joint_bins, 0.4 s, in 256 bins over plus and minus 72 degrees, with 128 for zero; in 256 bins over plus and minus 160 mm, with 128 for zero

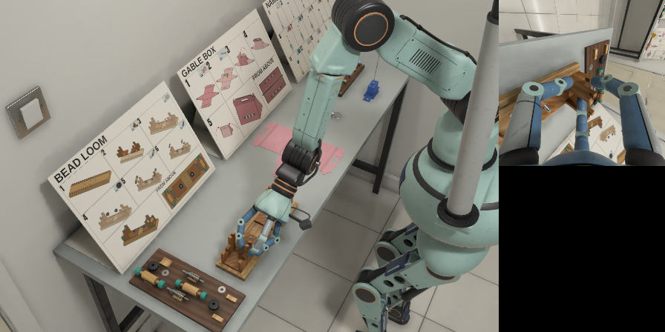R joints -43 43 120 135 37 -148, 296 476 66, 9 75 -65, 50 53 68, 33, tips 0 -24 146, 21 12 146, -21 12 147. Torso joints 291. Base. Camera -89 1095 1070, 38 -60 -71, -85 -53 0

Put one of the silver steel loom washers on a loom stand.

133 114 140 118 127 133 58 128 128 128 128 128 128 128 128 128 128 128 128 128
